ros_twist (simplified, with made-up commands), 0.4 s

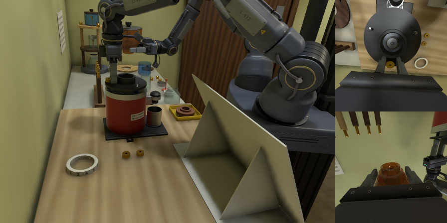R 620 -247 262, 82 57 0, -57 82 0, 79. L 616 34 207, 1 0 -100, -34 94 -1, 28. Base. Camera 405 836 470, 1 -91 -42, -100 -5 7

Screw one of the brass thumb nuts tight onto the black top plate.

right_twist: {linear: {x: 0.001, y: 0.000, z: -0.001}, angular: {x: 0.00, y: 0.00, z: 0.00}}
right_gripper: {position: 0.077}
left_twist: {linear: {x: 0.037, y: 0.013, z: -0.002}, angular: {x: -0.01, y: -0.01, z: 0.00}}
left_gripper: {position: 0.016}
cmd_vel: {linear: {x: -0.002, y: 0.001}, angular: {z: 0.004}}
